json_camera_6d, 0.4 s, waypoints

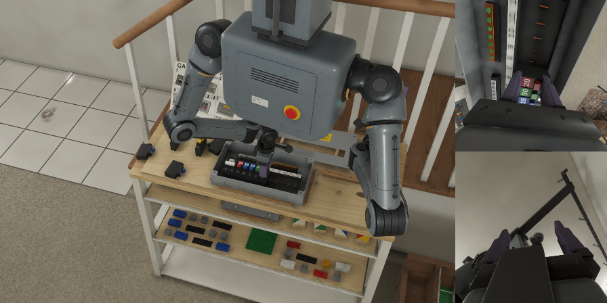R 500 -203 1547, 16 -89 -44, -17 -46 87, 94. L 148 73 2056, 2 69 72, -32 69 -65, 39. Base. Camera 1625, -3 -69 -72
{"right": {"position": [0.500, -0.203, 1.547], "rotation": [0.972, 0.063, 0.226, -0.173, -0.460, 0.871], "gripper": 0.094}, "left": {"position": [0.148, 0.073, 2.056], "rotation": [0.946, 0.220, -0.237, -0.323, 0.687, -0.651], "gripper": 0.039}, "base": [0.000, 0.000, 0.000]}

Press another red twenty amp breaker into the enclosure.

{"right": {"position": [0.500, -0.203, 1.547], "rotation": [0.972, 0.063, 0.226, -0.173, -0.460, 0.871], "gripper": 0.094}, "left": {"position": [0.149, 0.081, 2.064], "rotation": [0.946, 0.220, -0.238, -0.324, 0.687, -0.651], "gripper": 0.001}, "base": [0.000, 0.000, 0.000]}
